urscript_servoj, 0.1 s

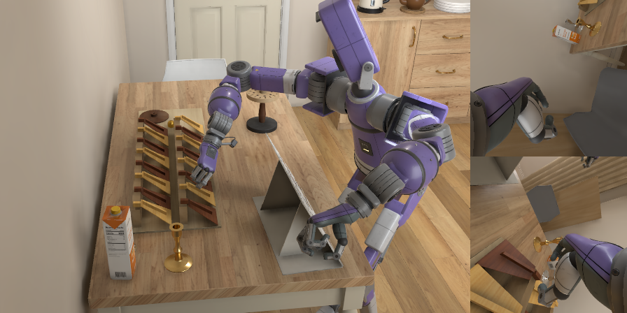R joints 120 68 -101 109 -124 31 171, 599 -262 143, 52 -25 -81, 53 85 7, 33, tips 16 11 117, 16 74 108, 6 44 74, -10 40 66. L joints 147 42 -126 43 -36 42 95, 752 395 333, 56 30 -78, -56 83 -9, 9, tips 17 -29 107, 18 -64 107, 6 -43 75, -10 -40 66. Torso joints 359. Base. Camera 1515 989 1147, -57 -65 -50, -76 65 1
servoj([2.0950, 1.1880, -1.7662, 1.8971, -2.1699, 0.5336, 2.9919]) # right
rq_move(168) # right
set_thumb([0.016, 0.011, 0.117]) # right
set_index([0.016, 0.074, 0.108]) # right
set_middle([0.006, 0.044, 0.074]) # right
set_ring([-0.010, 0.040, 0.066]) # right
servoj([2.5599, 0.7283, -2.1936, 0.7466, -0.6284, 0.7390, 1.6659]) # left
rq_move(230) # left
set_thumb([0.017, -0.029, 0.107]) # left
set_index([0.018, -0.064, 0.107]) # left
set_middle([0.006, -0.043, 0.075]) # left
set_ring([-0.010, -0.040, 0.066]) # left
set_torso([0.359])
set_base([0.000, 0.000, 0.0000])

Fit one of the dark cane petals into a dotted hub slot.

servoj([1.8219, 1.1190, -1.5222, 1.8032, -2.3340, 0.5454, 3.0116]) # right
rq_move(201) # right
set_thumb([0.017, 0.021, 0.107]) # right
set_index([0.017, 0.066, 0.108]) # right
servoj([2.5529, 0.7297, -2.1929, 0.7488, -0.6271, 0.7346, 1.6634]) # left
rq_move(228) # left
set_index([0.018, -0.064, 0.108]) # left
set_torso([0.362])
